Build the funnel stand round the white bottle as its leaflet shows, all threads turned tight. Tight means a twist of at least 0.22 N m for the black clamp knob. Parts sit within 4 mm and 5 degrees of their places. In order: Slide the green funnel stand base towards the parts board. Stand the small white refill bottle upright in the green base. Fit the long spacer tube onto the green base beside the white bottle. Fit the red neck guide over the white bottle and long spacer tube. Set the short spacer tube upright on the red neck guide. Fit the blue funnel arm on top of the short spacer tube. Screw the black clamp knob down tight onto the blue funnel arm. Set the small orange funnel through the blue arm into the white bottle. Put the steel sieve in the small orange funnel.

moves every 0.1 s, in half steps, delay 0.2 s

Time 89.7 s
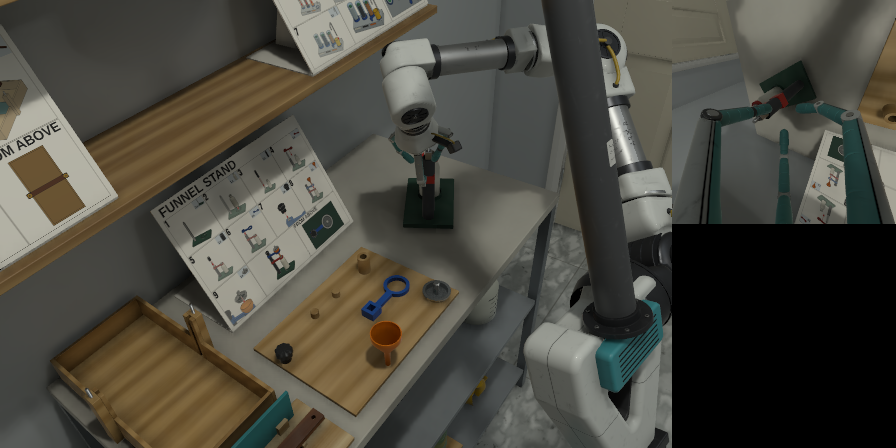C540 R525680506513586550414535462046t500470699i525515699m474515699e599622498

R437526384461424475500
R438536387461422479500
R436548392462420482500
R439556396464420487500
R439560399465420490500
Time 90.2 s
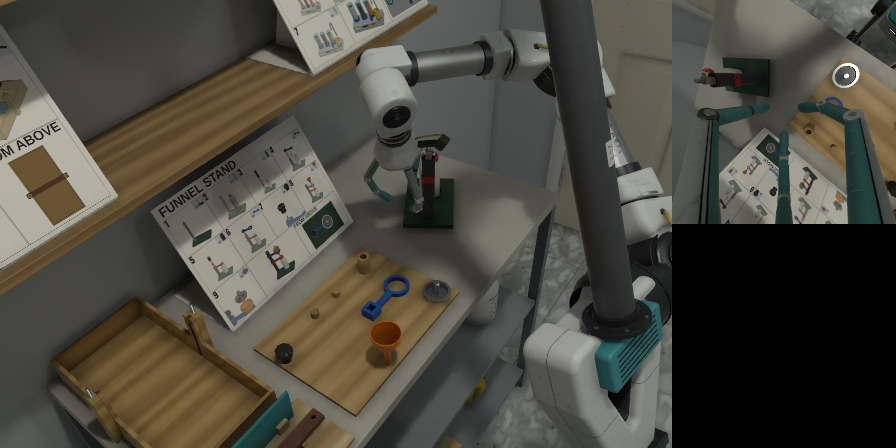C540 R513684483508595531452531418050t500468699i527516699m473516699e587624496

R440568401466420493500
R442574407467418495500
R446584413468422498500
R453588421471428502500
R465582439479446503500e466566517
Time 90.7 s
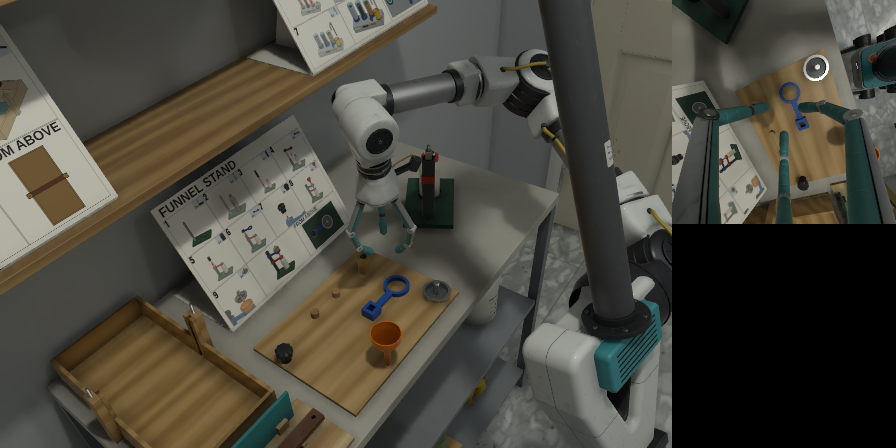C540 R501698462503599511506511401050t500468699i527516699m473516699e574636499

R476570458488466503500
R487546476
R495524487497492501500
hold
hold
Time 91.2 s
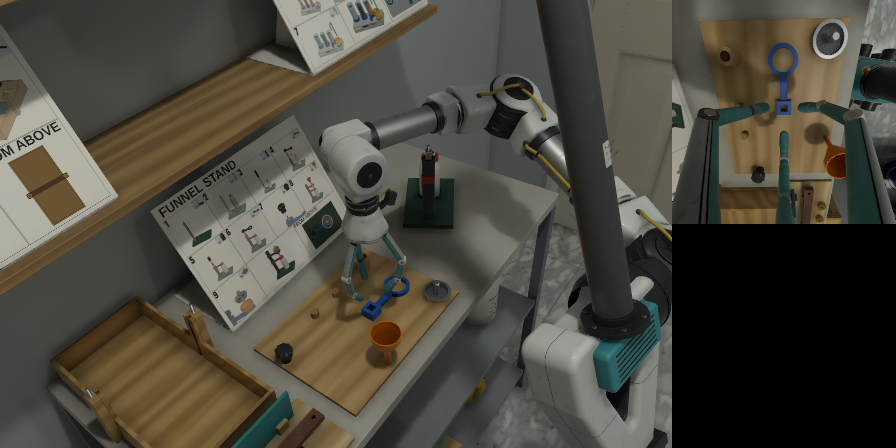C540 R494712452500600500535500406050t500468699i527516699m473516699e568645500

hold
R499498497
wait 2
R499520497
R499540497499502502500
R499558497
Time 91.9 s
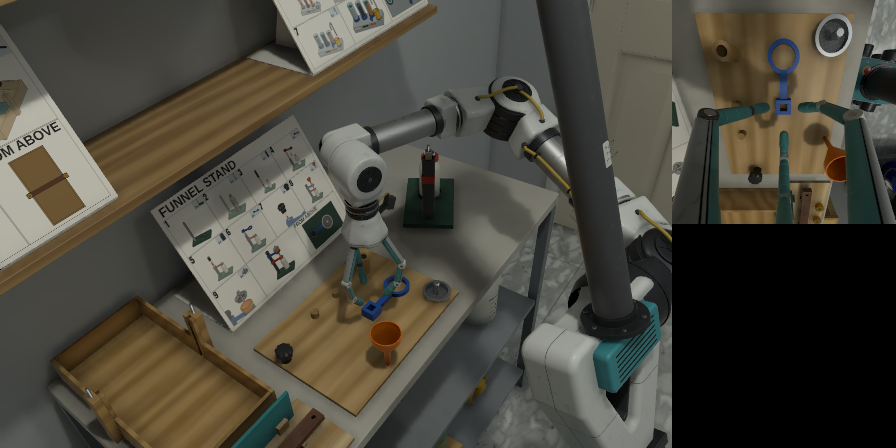C540 R494714452500600500536500407050t500468699i527516699m473516699e568646501

R499560497
R499556497
R500550496
R499534497
R501518498
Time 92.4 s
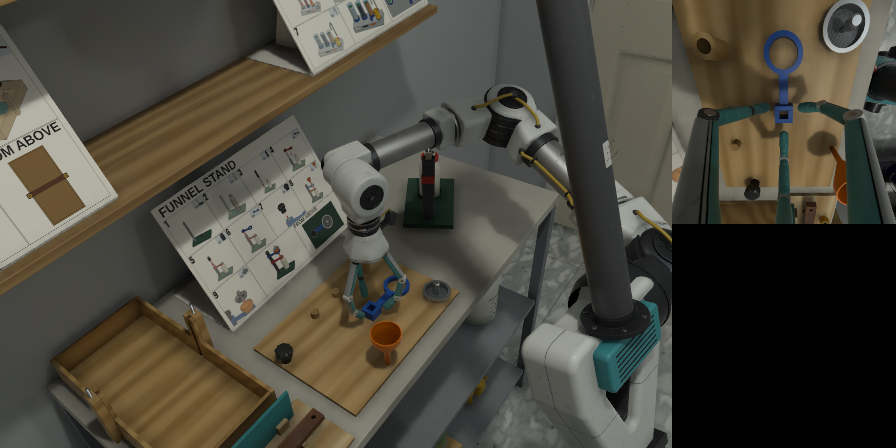C540 R494724452499600499535499406050t500468699i527516699m473516699e568651503

hold
hold
hold
Rt500504500i496497500m504498500
hold
Rt500504500i496498500m504498500
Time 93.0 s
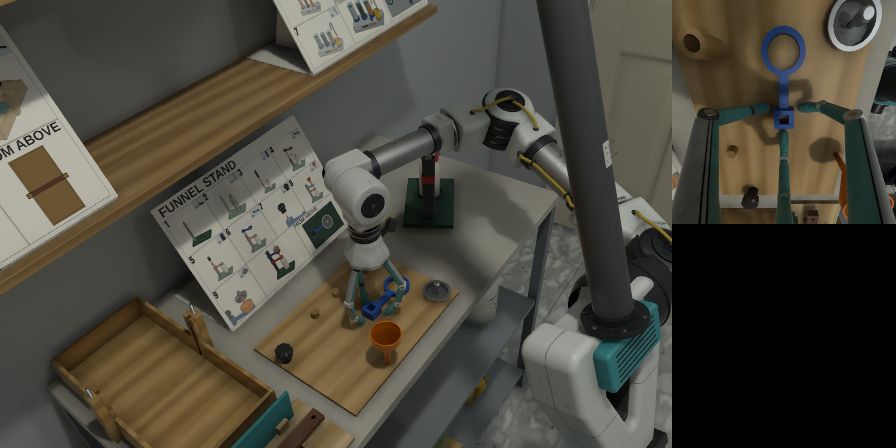C540 R494727452499600499535499406050t500468699i527515699m473516699e567653503

Rt500504500i496498500m504497500
Rt500504500i496498500
Rt500504500i496498500m504498500
Rt500504500i496498500m504498500
Rt500499500i500499500m504498500
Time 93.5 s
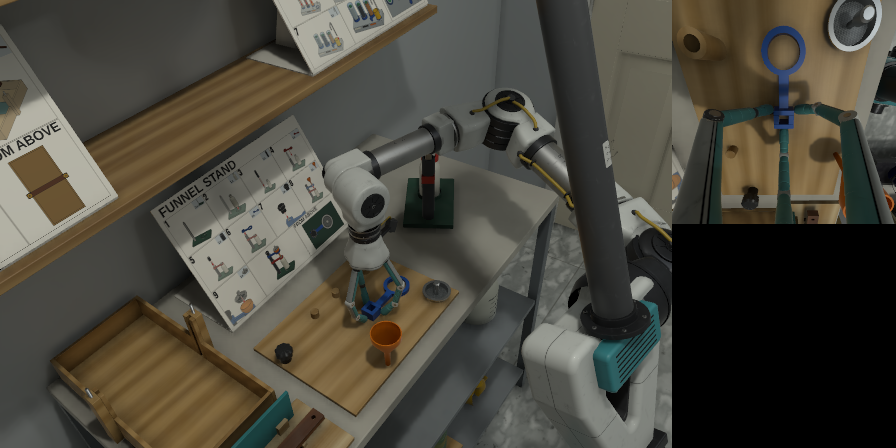C540 R494727452499600499535499406035t500476699i520512700m480512699e567653503

Ri501500500m504498500
Rt500508498i490494497m508495497
Rt500517495i480488492m517490493
Rt500522493i473484489m523486490
hold
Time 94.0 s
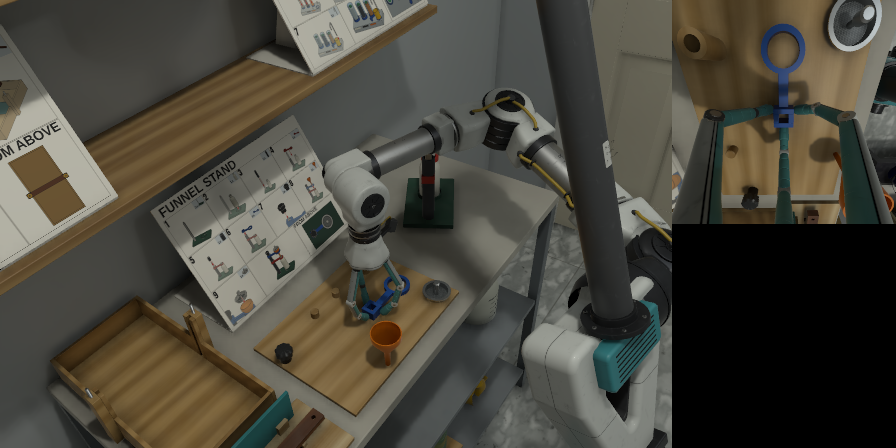C540 R494727452499600499535499406028t500477699i518511699m485509699e567653503

Rt500513497i483487494m514492495
hold
hold
R502480501i483486493
R506460507502498501500
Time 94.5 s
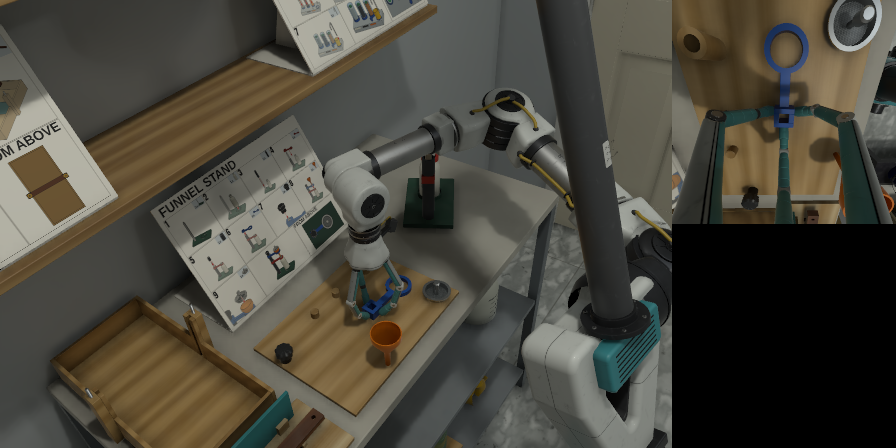C540 R494727452499600499535499406026t500478699i517512699m486508698e567653503

R513436528502492501500
R524418549502484501500t500514496m514494495
R529404569502474501500
R535398581502466501500
R534392587502464501500
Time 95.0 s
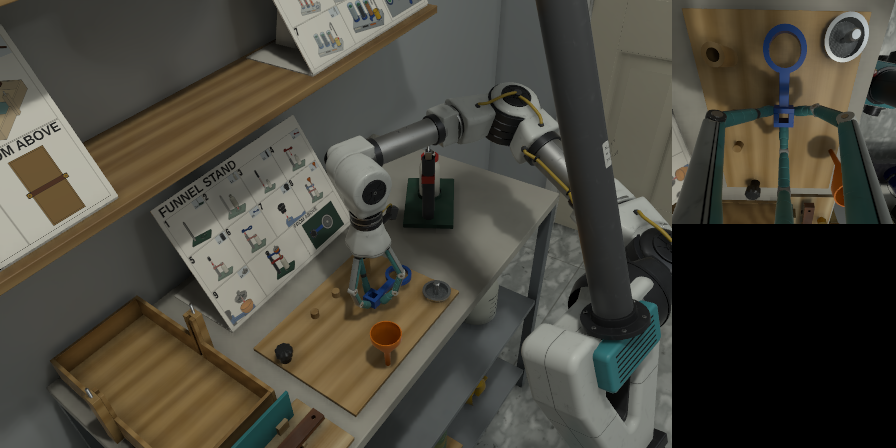C540 R496718457499600500539500408026t500478699i518511699m486508698e573649505

R535390590503464499500
R535390590503468499500e558470508
R535390590503470499500e554468503
R537392590502474501500
R541396592502476501500e561444489
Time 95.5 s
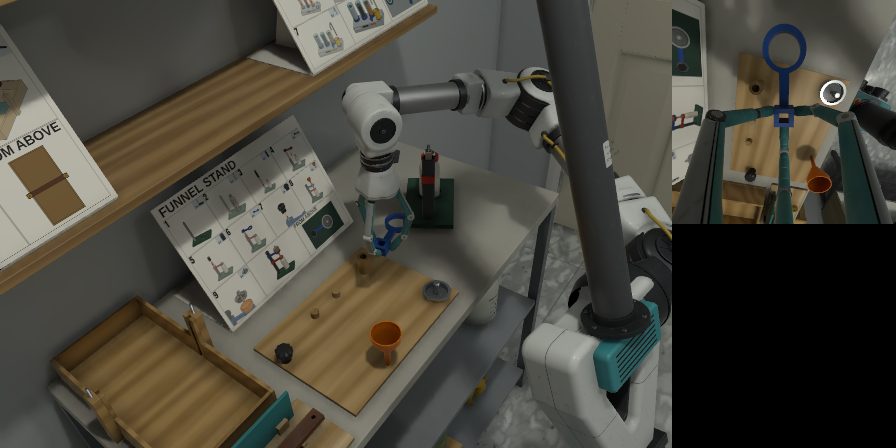C540 R503697475498600500560501420026t500478699i518511699m486508698e585643507

R545404596503478499500e564442486
R551408599503480499500e566448487
R558418602502482501500e562460490
R563430609502484501500i483485493e562472494
R571444611502484501500e562486500
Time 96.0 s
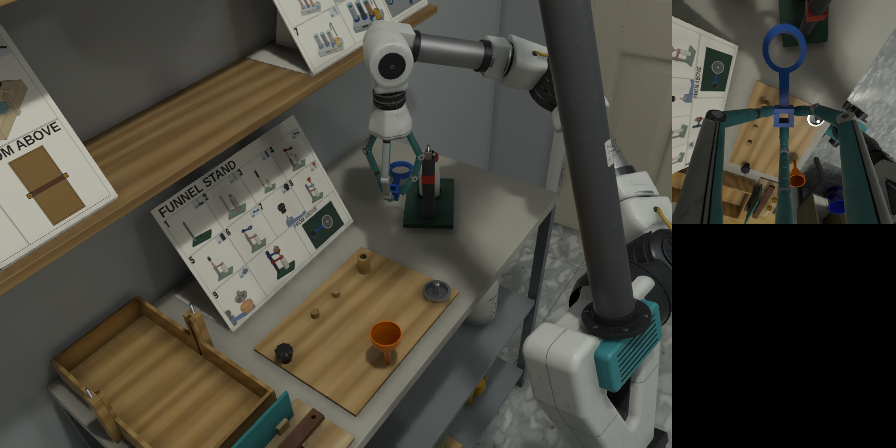C540 R512678494498600501572502430026t500478699i518511699m486508698e598633505

R576458611503486499500e561502507
R579476606503488499500e558516514
R575494599503492499500e555520515
R560508575t500515495i481485492m514493495
R541518550m515493495
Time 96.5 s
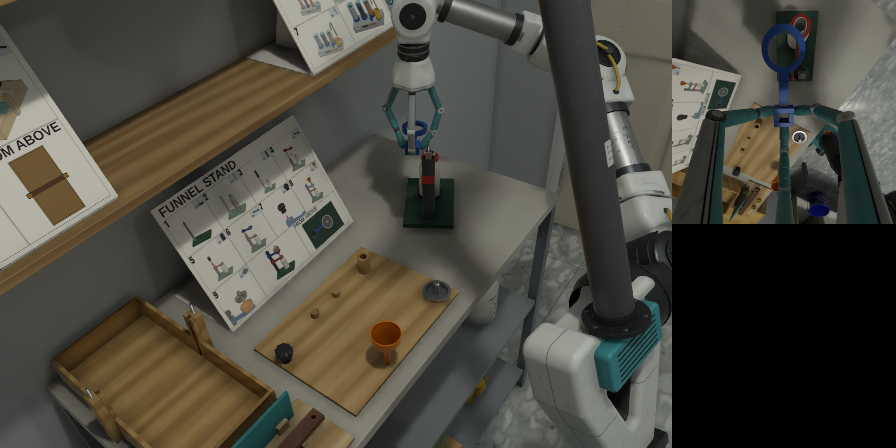C540 R527669518497600501578503438026t500478699i518511699m487508698e610632506

R522518524t500516495m515492494
Ri480484491m516492494
Rt500516495i479484491
Rt500517495m516491494
Ri478483491m517491494
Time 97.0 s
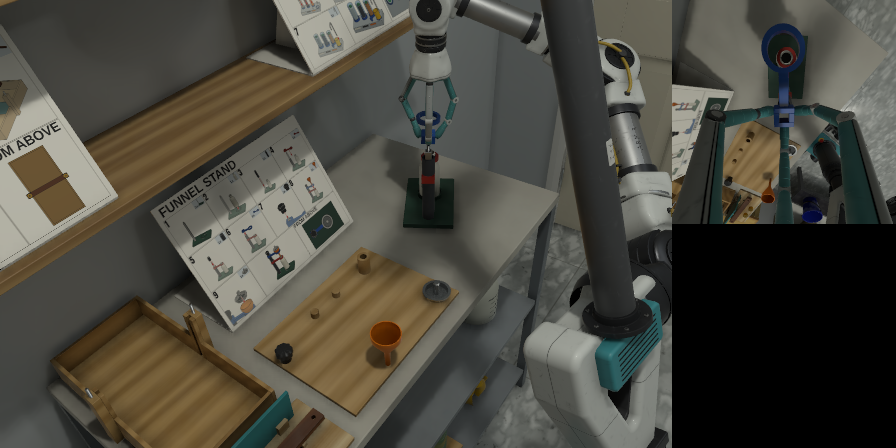C540 R533672525498600501579503439026t500478698i518511699m487509698e615635508

Ri478483490m517491493
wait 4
R498502495501502498500
R496506494504506497500
R496510494504506495500
R498512495
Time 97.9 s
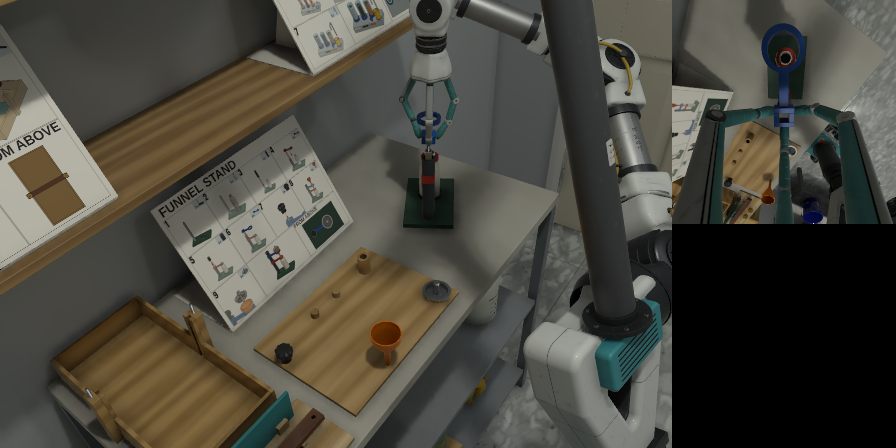C540 R532673525499600502578502437026t500478698i518511699m487508698e614635508

R500512496
R500514496
R499514497
R499514497
R499512497
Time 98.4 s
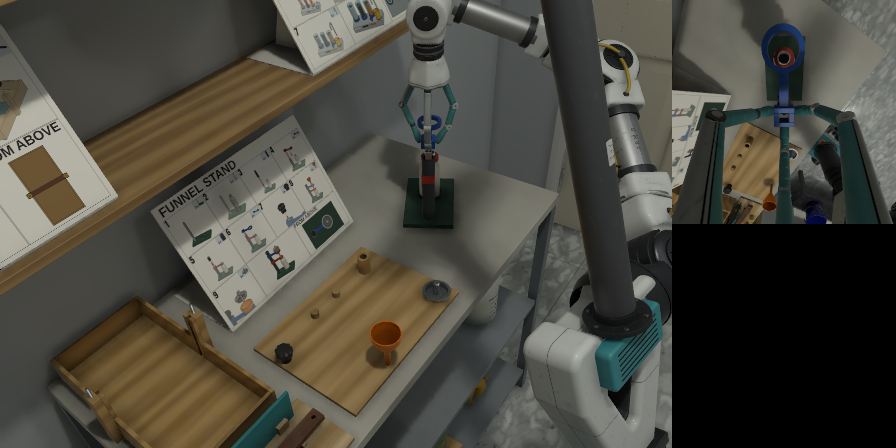C540 R532676524500600503577502436026t500478698i518511699m487508698e614636508

R500512496
R500512496
R500514496t500518494i477482490m516491494
R501514498
hold
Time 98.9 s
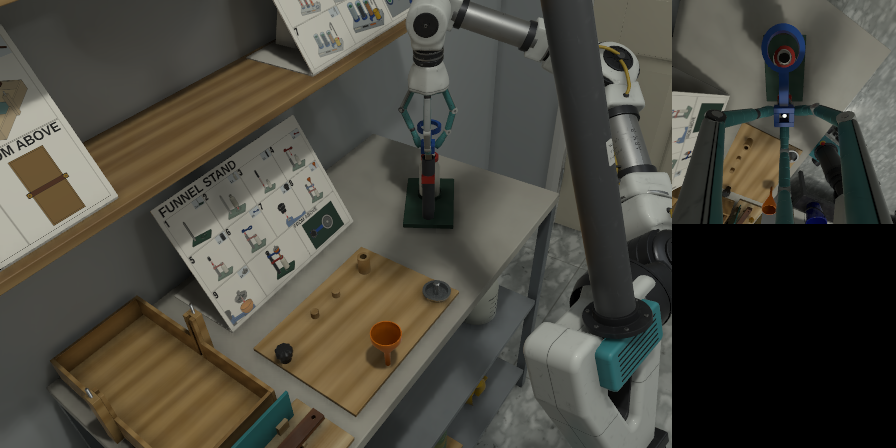C540 R532679524500600503577502436026t500479698i518511699m487508698e615637509

Ri476481489m517490494
hold
Rt500518494
hold
hold
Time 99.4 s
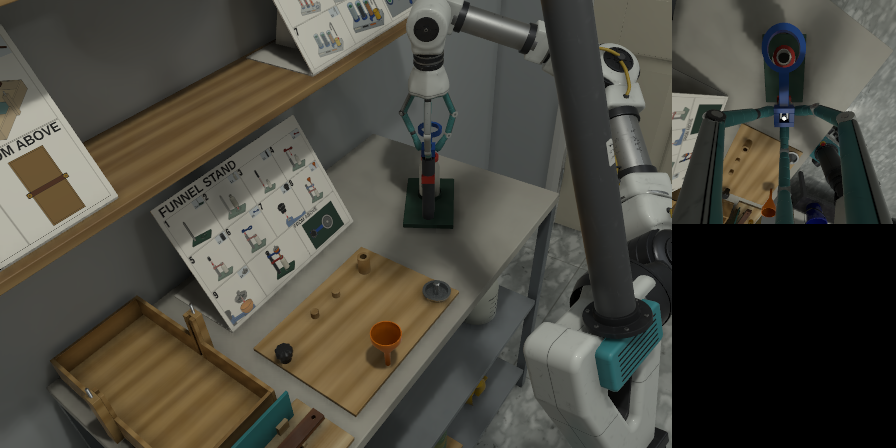C540 R532680524500600503577502436026t500479698i518511699m487508698e615638509

R497504496
R497512496
R497518496
R495518497t500519494i475481488m519489492
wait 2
R497502496
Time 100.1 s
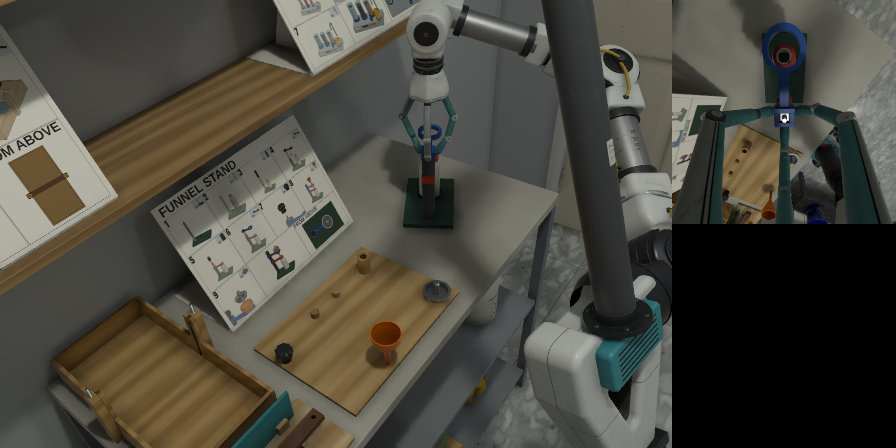C540 R532683524500600503577502436026t500479698i518511699m487509698e615639510

hold
hold
hold
R499498497
hold
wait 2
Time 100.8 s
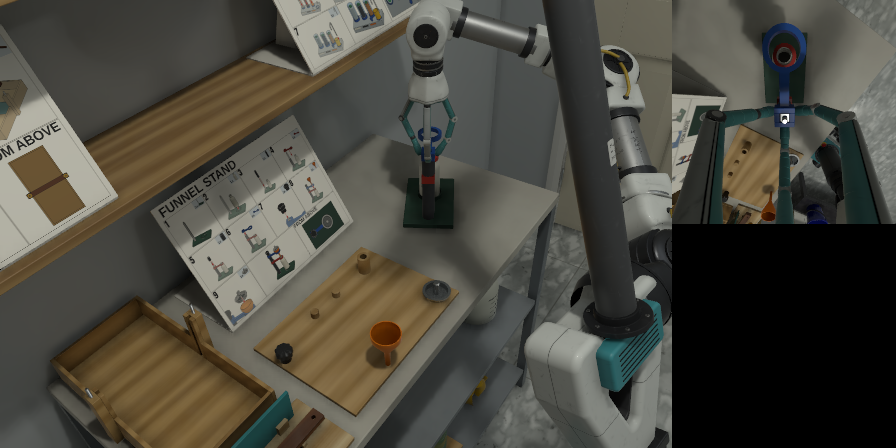C540 R532683524500600503577502436025t500479698i518511699m488509698e615639510

Rt500511497i484487494m511493496
Rt500502499i497498499m502499499
Rt500499500i501500500m499500500
Rt500499500i501500500m499501500
Rt500498500i501500500m498501500
Rt500498500i501501500m498501500
Rt500493501i505502500m491504501
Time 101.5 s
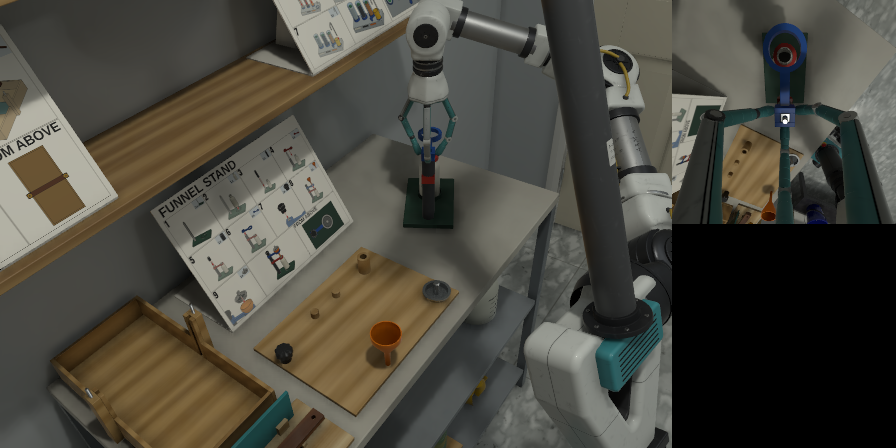C540 R532683524500600503577502436031t500477698i521513699m486510698e615639510

Rt500495501i506502500m491504501
Ri504501500m492504501
Rt500499500i501500500
R500488496
R500468496m499500500
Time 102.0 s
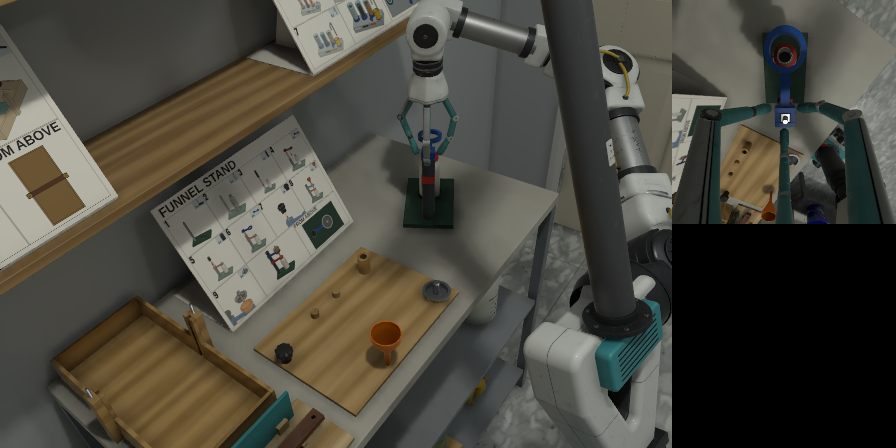C540 R532683524500600503577502436046t500471699i526515700m476515699e616639510

R495454487
R482452472500498500500
R464468450500492500500
R440492425501480498500
R423516406501468498500
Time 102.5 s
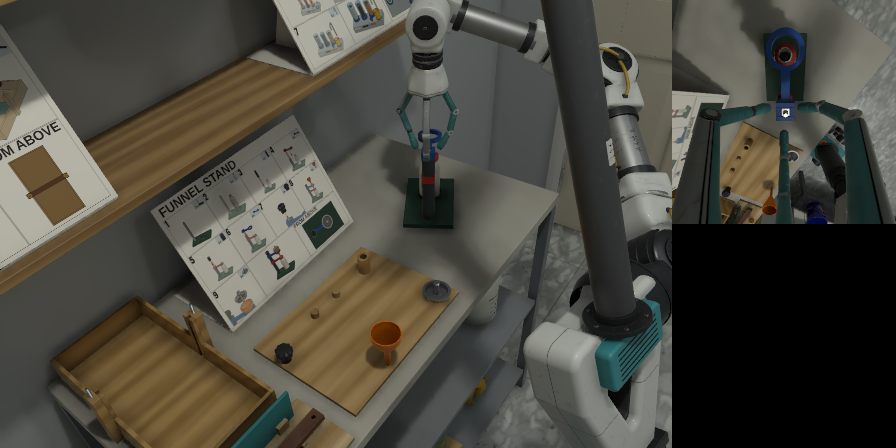C540 R531677522500600503577502437047t500471699i526515700m475515699e613636508

R410532391499458497500e422498492
R405540387498450499500i498499500m501499500
R404542384498446499500t500506499i491495498m508495498
R404544384498442499500t500501500i498499500m501499500
R404544384498440499500i501501501
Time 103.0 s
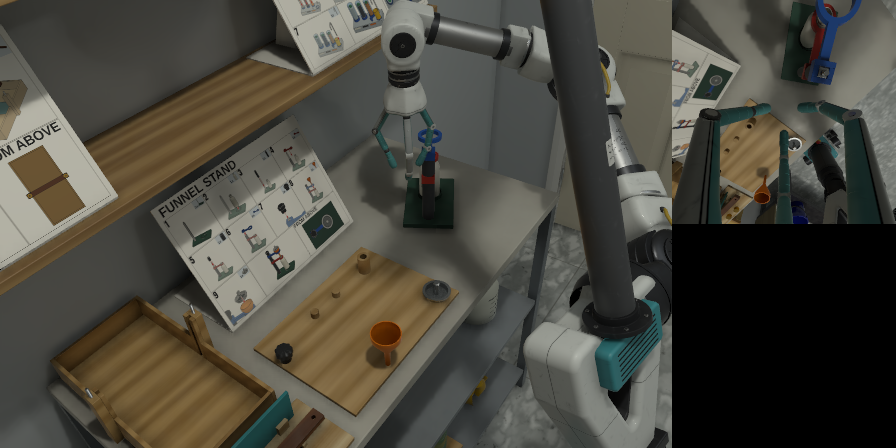C540 R515681504500600503590501457045t500471699i525514699m475514699e598635506

R404544384498440499500i504502501m496502501
R404544384498440499500e400514473
R404544384498440499500
R404542384498438499500
R402542383497436501500
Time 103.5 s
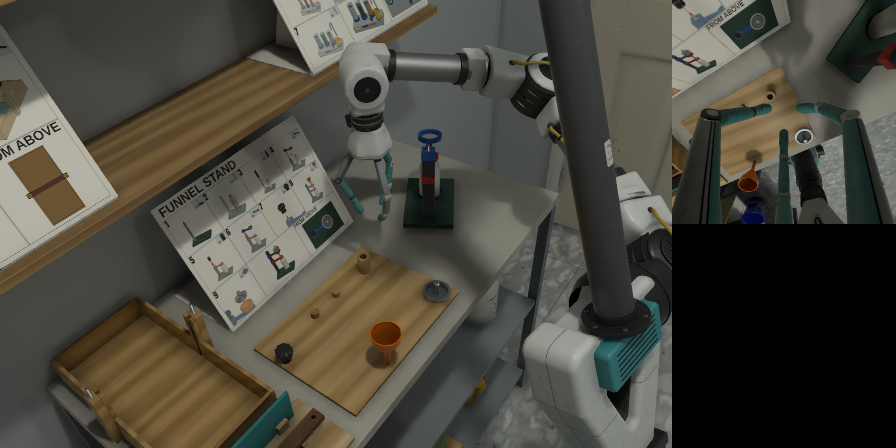C540 R496690482501600502600500496044t500472699i524514700m476514699e578637501

R402540383497434501500
R403538381497434501500
R403534381497434501500
R403534381497432501500
R405532382497430501500
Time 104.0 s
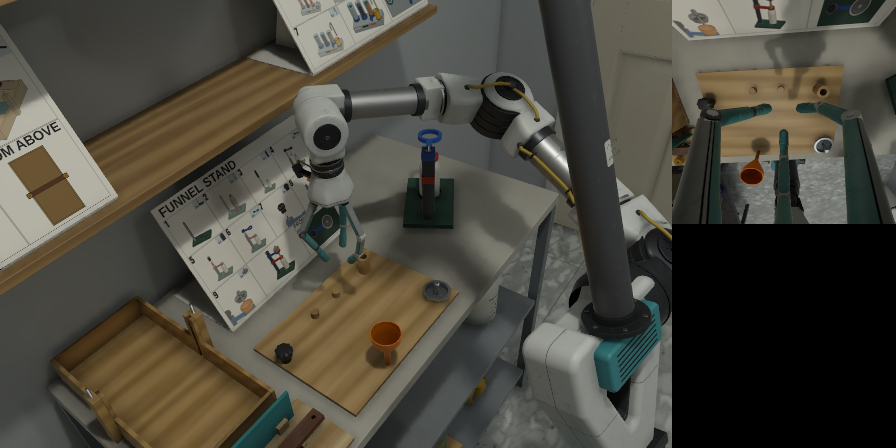C540 R477699460500600501592499539044t500472699i525514700m476514699e556642490

R406532381499432502500
R409530380499436502500
R418530388499446502500
R433534409500462500500
R453530436
